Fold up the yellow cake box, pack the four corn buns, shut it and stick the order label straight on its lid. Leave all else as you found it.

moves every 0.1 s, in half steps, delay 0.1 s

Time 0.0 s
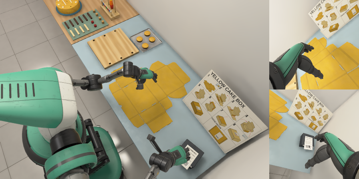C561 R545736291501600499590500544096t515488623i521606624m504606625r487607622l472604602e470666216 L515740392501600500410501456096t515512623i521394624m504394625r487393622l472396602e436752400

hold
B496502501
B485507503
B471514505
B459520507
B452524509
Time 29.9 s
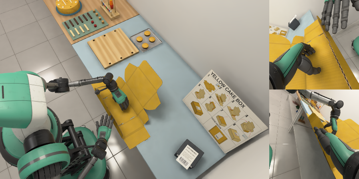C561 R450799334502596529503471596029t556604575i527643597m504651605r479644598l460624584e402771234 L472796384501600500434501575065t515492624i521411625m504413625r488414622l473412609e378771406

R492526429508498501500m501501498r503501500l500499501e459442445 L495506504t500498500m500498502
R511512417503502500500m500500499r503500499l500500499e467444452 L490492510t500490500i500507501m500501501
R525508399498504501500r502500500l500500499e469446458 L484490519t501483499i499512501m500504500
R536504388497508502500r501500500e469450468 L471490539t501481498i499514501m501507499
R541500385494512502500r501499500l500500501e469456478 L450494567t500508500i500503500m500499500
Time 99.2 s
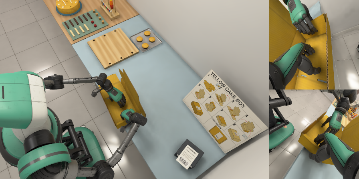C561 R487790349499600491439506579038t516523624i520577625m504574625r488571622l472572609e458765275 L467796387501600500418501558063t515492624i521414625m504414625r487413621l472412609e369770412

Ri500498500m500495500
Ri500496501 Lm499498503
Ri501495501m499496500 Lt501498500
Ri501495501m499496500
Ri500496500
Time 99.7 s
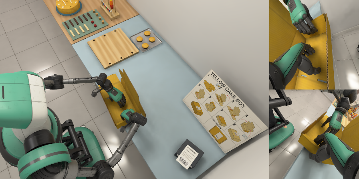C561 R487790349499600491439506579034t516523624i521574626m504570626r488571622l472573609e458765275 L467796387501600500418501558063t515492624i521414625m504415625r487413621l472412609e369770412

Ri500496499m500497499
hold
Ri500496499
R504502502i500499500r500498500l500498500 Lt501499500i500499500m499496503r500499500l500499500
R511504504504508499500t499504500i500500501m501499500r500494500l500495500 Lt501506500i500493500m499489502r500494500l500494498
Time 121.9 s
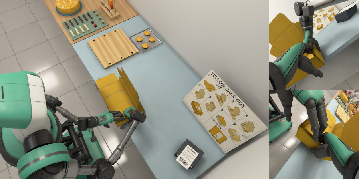C561 R491795355508599490441513580003t517542623i520560624m504558624r488557620l473557609e459764278 L468785348537592515416540463096t515507624i522391622m504399625r487398622l473400605e365783377

Rt502528485i500486495m501492497r500499500 Li497518505
R502522496t501521490i500490497m500494498r499500500 Li497520505
R502520496t500517493i500492498m500495499 Li497521505
R502516496t500514495i500494499m500496499r500501500 L503526508i497522505
R503514498t500512496i500495499 L503530508i497523505
R503514498t500510496m501497499r500501501 L503532508i497524505
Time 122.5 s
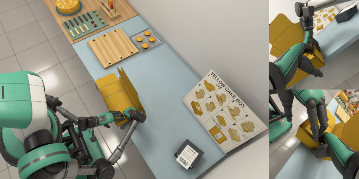C561 R491795354508599490442513580004t517541623i520561625m504559625r488558620l473557609e459764277 L468785348537592515416540463096t515507624i521393624m504399625r487398622l473400605e365783377

Rt499508497i501495499 L503534508i497525505
Ri501496499m500497499l500501500 L502536509i498526505
Rt499507497 L502538509i498527505e502500503
Rt500507498r500499500 Li498528505
Rt500506498 Li498530505
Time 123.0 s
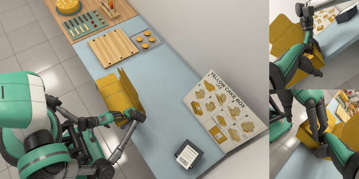C561 R491795354508599490442513580005t517541623i521562625m504560625r487558621l473558609e459764278 L468785348539591516417542463096t515507624i521393624m504399625r487398622l473400605e365783378

Li498531504
Li498532504
Li498533504
Rr500499500 Li497533504
Ri499496499 Li497534504
Rt501506498 Li497535504
Li498536504
L500528507t500494500i499519502m500506500r500505500l500505502
L500508507t500488500i500518501m500511500r500511500l500510504
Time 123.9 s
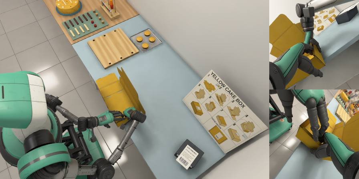C561 R491795354508599490442513580005t517541624i520562625m504560625r487558622l473558609e459764278 L469785348539591516417542463095t515507624i521395624m504399625r487398622l473401605e365783379

L497488512t500488500i499517501m500512500r500512500l500510504
L486468521t500494500i499520502m500506500r500510500l499504501
R502504496 L474464542497512512500t500495500i498512502m500505500r500505500e495496536
R500500497 L468472571496534515500t500497500i500502501m500501500r500503500e476486592
R502498499 L464484599496552518500t500493500i500501500m500502500e455472633
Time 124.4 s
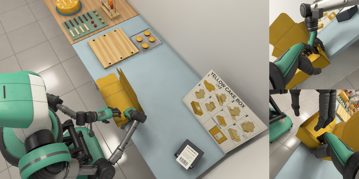C561 R492796354508599489441513580005t518540624i520562625m504559625r487557622l473558609e459764277 L465779354532594513412535467066t515494624i521412625m504412625r487413622l473415610e366783380

L456490615496560518500t500499500m500502500e433454647
L450496620496558518500t500498500i500501500
L444506619499552518500t500502500i500501500
L446516608500544520500l500501500
L450526590503540520500l499497499
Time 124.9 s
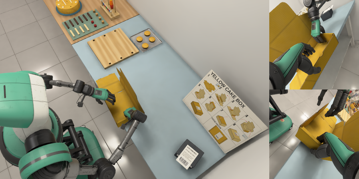C561 R492795354508599489442514580006t517540624i520562625m504559625r487557622l473558609e459764277 L452778381519598499403519511062t515491624i521413625m504414625r487414622l473415610e349770413

L455528563502530516500
L459528535501518512500
R499500498500498500500 L466522508500504507500
R497500500500494500500 L473512490500496503500
R499500498500490500500 L478504481500492500500
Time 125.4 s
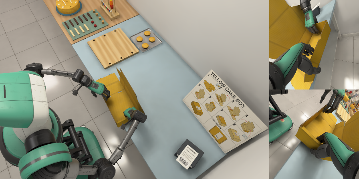C561 R492795354508599489441514579006t518540624i520562625m504559625r487557622l473558609e459764277 L441784391509600497404509528063t515492624i521414625m504414625r487414622l473416611e336757425

R500500500500490500500 L482500479500490500500
R500500500500490500500 L483500478501488502500i500501500
R500502500498490501500 L482500476501490502500
R500500500499492498500 L492500489500492500500
R500500500 L509500508i500502500
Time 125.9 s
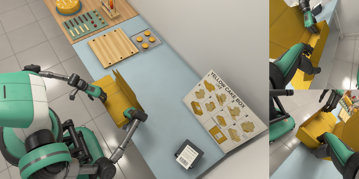C561 R492795354508599489434513574006t518540624i520562625m504559625r487557622l473558609e460763278 L437784386509600498402509520063t515492624i521414625m504414625r487414622l473416611e333758422

R500500500500498500500 L517500520i500501500
L512500513
hold
hold
hold
hold
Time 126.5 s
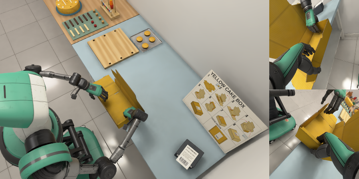C561 R492795354509599490433514573006t518540624i520562625m504559625r487557622l473558609e460763279 L439784389509600498402509518062t515492624i521415625m504414625r487414622l473416611e334758422

hold
L496498498
hold
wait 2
R500496500t499504499i500498500m500499500
R499494498t500501500i500499500m500499500
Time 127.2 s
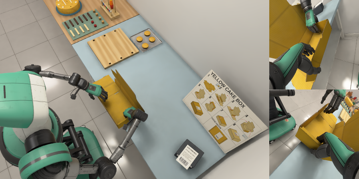C561 R492795354509599490433514573006t518540624i520562625m504559625r487557622l473558609e460763279 L439784389509600498402509518062t515492624i521415625m504414625r487414622l473416611e334758422

R499492498t500499500i500501500m500501500r500501500l500501500
R500492500t500499500i500502500m500502500r500502500l500502500 L498500501
R500492500t500498500i500502500m500503500r500503500l500503500 L495504506499498496500
R499484498501502502500t500498500i500503500m500503500r500503500l500503500 L491508512497496490500
R492452493508512507500t499490500i500507500m500507500r500510500l500509500 L488510514498494487500
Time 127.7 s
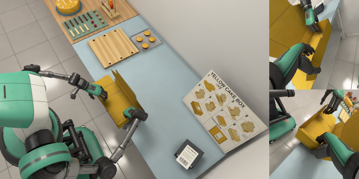C561 R492794354509599490433514573011t517537624i520564625m504562625r487559621l473560609e461763279 L438785389511599498402511518062t515492624i521415625m504414625r487414622l473416611e332757422

R484416489516522511500t499484500i500513500m500512500l499514501 L486510515499494486500
R476406491518532507500t498480500i500517500m500515500r500512500l500517501 L485510514499494486500
R467418499514540502500t499480500i501518500m500516500r500515500l499519500 L485512514499494486500
R460444517508550497500t499486500m500512500r500513500l501511500e472524493 L488512514498494487500
R459468535504558495500t500492500i500504500r500511500 L488510514498494487500
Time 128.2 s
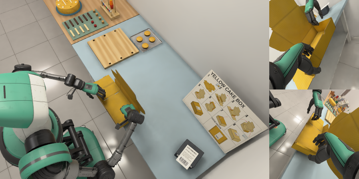C561 R486775353504600499453502588055t515514624i521586625m504581625r487578622l472584610e459764274 L436787393523597497404523512062t515492624i521415625m504414625r487414622l473416611e321752420

R466500545500562500500i500499500r500506500l501503500 L489510516499494486500
R478524544500560507500i500497500 L486510515499494486500
R490548530502552509500i500498500 L486512515498494487500
R499564518502540506500l499501500 L488510514498494487500
R506588511501522504500l499502499 L493506508
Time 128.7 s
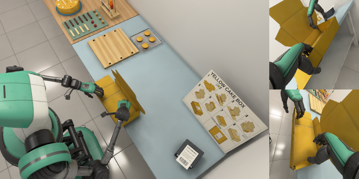C561 R480779362501600498500502600062t515508624i521586625m504586625r487586622l473588609e451771276 L433790397535594497407535507062t515492624i521415625m504414625r487414622l473416611e311749414

R510600510501508502500 L497502502500498497500
R509586506
R504560502
R500536500l499502499 L500500500
R499524498
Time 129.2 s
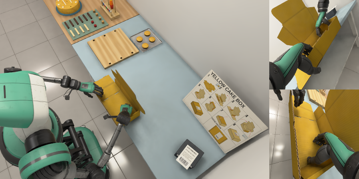C561 R482798364500600499506501600062t515508624i521585625m504585625r487586622l473587610e444775273 L433790397537593497407537506062t515492624i521415625m504414625r487414622l473416611e308749411

R498526497
Rl500503499
hold
Rm501502501
Ri501501501
hold
Ri501502501m501503501
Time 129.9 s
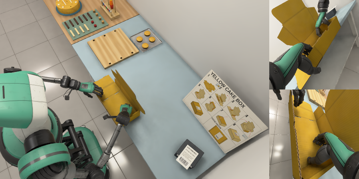C561 R482798364500600499507500600062t515508624i521585625m504584625r487586622l473586610e444775272 L432790397537593498407537506062t515492624i521415625m504414625r487414622l473416611e309749411

Ri501502500 L504500502
Rt500500501 L505500504
hold
Ri500502500
Rl499503499
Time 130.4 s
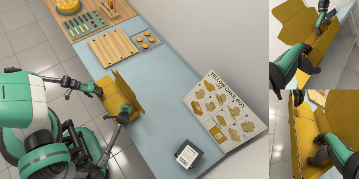C561 R482798364500600499507501600062t515508625i521585626m504585625r487586622l473586610e444775272 L433790397537593497407537506062t515492624i521415625m504414625r487414622l473416611e309749412

Ri500503500
Rm500503501 L522502509500500503500
L555504524500504510500
Rt500499500 L581504535501506514500
R500526497 L586504536502506519500
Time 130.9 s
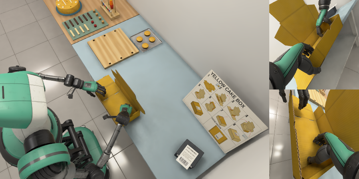C561 R481798364501600499507501600062t515509625i521585626m504586625r487586622l473586610e444775273 L439791400533594497406534507062t515492624i521415625m504414625r487414622l473416611e314751415

L582508516503504520500
L583510491501502522500t499499500
Rt500499500 L578510464502500523500t498498500
L566506448504500522500
Rm500504501 L549504441503500518500t499497500
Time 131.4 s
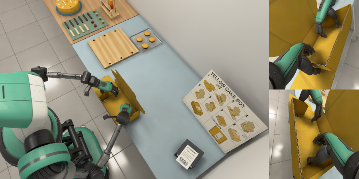C561 R482798364500600499507501600062t515508625i521585626m504585625r487586622l473586610e444775272 L457793399515599498402515509064t514494624i521415625m504414625r487414622l473416611e342762422

L530506440501500514500t500497500
Rt500499500 L514508445500500510500t501498500
L499506448501500504500
Ri501503500 L494504462
L496504481
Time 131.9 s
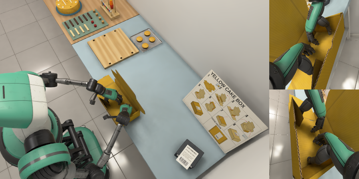C561 R482798364500600500506500600062t515508624i521585626m504585625r487586622l473587610e444775272 L462794386506600499401506510061t514491624i521415625m504414625r487414622l473416611e358769416

Ri501504499 L502500513t501500500
Ri500503499m500504501 L506496548500500497500t502500500
L499492576501500494500
Ri499498501m500505501 L482490586498500491500t501501500
Ri500497501 L458486584497500490500t500501500
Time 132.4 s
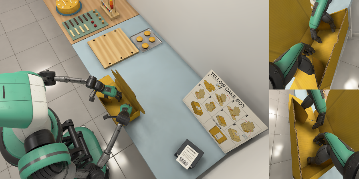C561 R482798365500600499507501600064t515508624i521589625m504585625r487586622l473587610e444775272 L461793394508600500401508510061t516491624i521415625m504414625r487414622l473416611e355767418

L440486580498500491500t499501500
Ri500497500 L433488587495496496500
L440490607489490506500
Ri500496500 L453494615484484512500
Rm500506501 L469496603482482513500
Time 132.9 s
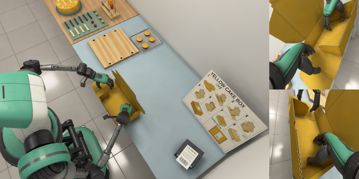C561 R482798365500600499507501600064t515508624i521587625m504585625r487586622l473587610e444775272 L446790417512599495401512505062t515491624i521415625m504414625r487414622l473416611e334752428

Ri500496500 L496502585484484509500
Rl499503499 L533506571490488503500
Ri500496500 L559508556496492498500
Ri500496500 L569508539501494494500
Rt499500500 L568506507
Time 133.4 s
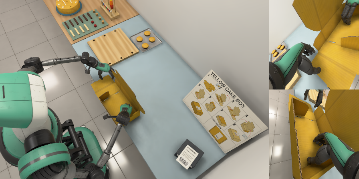C561 R482798365500600499507501600063t515508624i521586625m504585625r487586622l473587610e444775272 L450790435509599486401509493062t515492624i521415625m504414625r487414622l473416611e337749430

Ri499496501m500506502 L564504465
L535500439502500499500
Rt500501501 L485498436
Ri500496500 L451498444
L449498448
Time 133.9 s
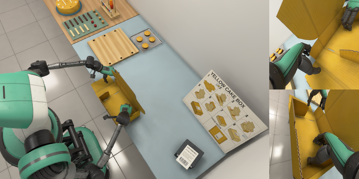C561 R482798364500600500507500600063t515508624i521585626m504585625r487586622l473587610e443775272 L456790426511599487401511492062t515492624i521414625m504414625r487414622l473416611e345755428

Rm500506501 L469500441503500500500
L489500431507500502500
Rm500507501 L505502426511498504500
Rt500501500i500498500 L520502433514498505500
L530502443514496505500
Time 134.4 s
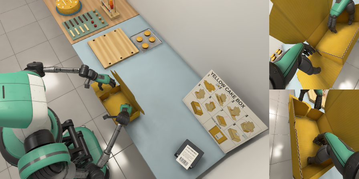C561 R481798364500600499507501600062t515508625i521584626m504585625r487586622l473588610e444775272 L451790410510599493401510492062t515492624i521414625m504414625r487414622l473416611e338756426

Ri500499499 L536504451512494506500i501501500
L539504461509492506500
L541504472505492504500
Ri500502500 L534502482501494502500i500499500
L520502490
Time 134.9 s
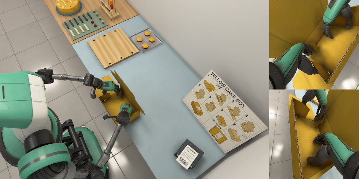C561 R481798364500600499507501600061t515509625i521583625m504586625r487586622l472588610e444775272 L459791400507600501401507486062t515492624i522416625m504415625r487414622l473416611e352765420

Rt500500499 L494500509497500500500
L466498528493504500500
L453498550487508500500
Ri500501501 L456500565483510498500
Rt500500501 L459500575489508496500
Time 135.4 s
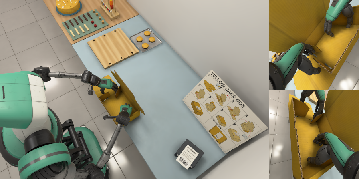C561 R482798364501600500507500600062t515508623i521585625m504586625r487586622l472588610e443775272 L454790405508600495401507489062t515492624i521415625m504415625r487414622l473416611e347762423

Rm500505502 L450498577503504490500
L439494568513502488500e408430516
L431492551513504488500e406422508
Ri500502500 L429492535510510490500e409440488
L424492522506514491500e409476455
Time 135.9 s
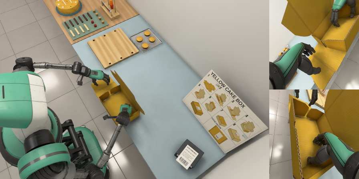C561 R482798364500600500507500600062t515508624i521584626m504586625r487586622l472588610e443775272 L439788421517599499402517494062t515492624i521415625m504415625r487414622l473416611e325746428

Rt500500501m499505501 L418494517501514492500e409504428
Ri500503500 L403492507501516492500e404502407
Rm499504501 L389492495501518492500e400492390
L411494491501514494500e428488409
Rt500501500i500501500m500501501l500500499 L456498495499506498500e468494454
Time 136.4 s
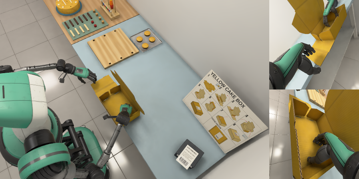C561 R481798364500600499506501600063t515508625i521585626m504586625r487586622l472588609e444775272 L416785422526597498404526508062t515492624i521415625m504415625r487414622l473416611e302742409

Rt501507500i500497500m500498500
Rt501513499i500493500m500495500 L502504503
Rt501517499i500491500
Rt501516499i500492500
Rt501512499i500494500l499503499
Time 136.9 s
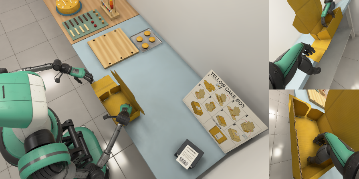C561 R481798364500600499506501600060t515510625i521584626m504585625r487586622l473585610e444775272 L413785422526596498404526509062t515492624i521415625m504415625r487414622l473416611e298741403

Rt501507500i500496500m501499500
Rt501504500i500498500 L504504499
Rt501502500i500499500m500501500
Rt500501500
Rt501500500i500500499
Rt500499500
hold
Ri500500501 L491508494499498496500t500504500i500496500m500496500r500497500l499493498
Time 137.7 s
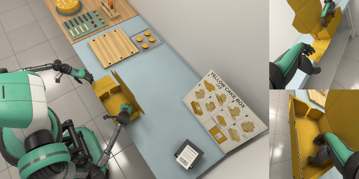C561 R481798365500600499506501600058t515511624i521584625m504584625r487586622l473584611e444775273 L413785421526597498404526509062t515492624i521415625m504415625r487414622l473416611e298741403

Rt500499501i500501501m500502501 L455530469499490486500t500509500i500491500m500491500r500491500l500490497
L427554449498480474500t500514500i500486500m500486500r500486500l499487495
Rt500499500 L433568450499476468500t500516499i499487500m500484500r500483500l499487494e468516307
L462580466499478468500t500512499m500488500l499490495e508542330
L492598479501482467500i500494499e543568363
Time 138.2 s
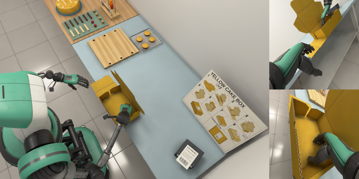C561 R481798364500600499506501600058t514511624i521584625m504585625r487586622l473584611e444775273 L402794414541591501409541499091t515506624i521400626m504400626r487399622l473403606e290742376

L505606486502486466500l499495497e564574395
L511594492505488466500e570570420
L516568498505490469500e567558445
L526538508502494483500e544542482
L538512521501498494500e523530518
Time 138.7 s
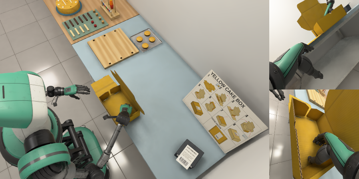C561 R481798365500600500506500600058t515511624i521584625m504584625r487586622l473584611e443775272 L403815411565576510425565488096t515512623i521396625m504394626r487393622l472399604e305759350

L549502533e512528543
L550494537501502502500e509524556
L534476529501510502500
L514454519501518502500
L504442512500524503500
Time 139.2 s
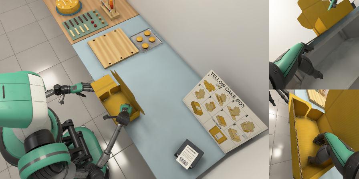C561 R481798365500600500506500600058t515511624i521584625m504584625r487586622l473584611e443775272 L413815418567574509427567490096t515512623i521396625m504394626r487393622l472398604e309765360

L504438512498528504500
L507432510499530506500
L512426509500534507500e477466597
L519420498500538510500m499498499e484460609
L527422490502542513500e497458617
